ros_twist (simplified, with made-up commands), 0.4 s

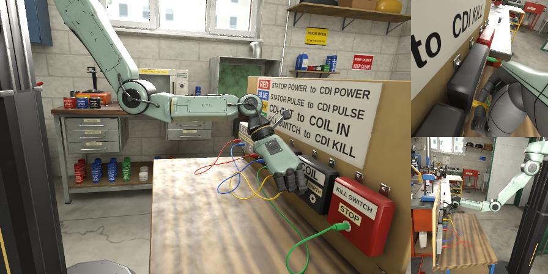R 705 -300 98, 40 2 -92, -7 -100 -5, 1, tips 21 42 128, 24 69 132, 8 54 76, -14 51 68. Base. Camera 336 -810 395, 21 94 -26, 98 -20 4

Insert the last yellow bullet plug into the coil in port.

twist: {linear: {x: -0.012, y: -0.002, z: 0.020}, angular: {x: 0.02, y: 0.01, z: 0.00}}
gripper: {position: 0.017}
thumb: {thumb_x: 0.003, thumb_y: -0.025, thumb_z: 0.001}
index: {index_x: -0.003, index_y: 0.035, index_z: -0.004}
middle: {middle_x: 0.000, middle_y: -0.002, middle_z: 0.019}
ring: {ring_x: 0.002, ring_y: -0.004, ring_z: 0.018}
cmd_vel: {linear: {x: 0.000, y: 0.000}, angular: {z: 0.000}}
